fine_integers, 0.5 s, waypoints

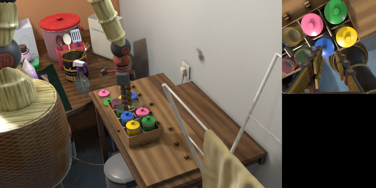R 460 117 189, 0 0 -100, -29 -96 0, 29. Base. Camera 253 -1132 1085, 18 81 -56, 97 -25 -5
45992,11681,18936,31051,-4605,51,2874,0,0,0

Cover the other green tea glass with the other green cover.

42756,30863,16237,31027,-4727,-29,2876,1,12,-1
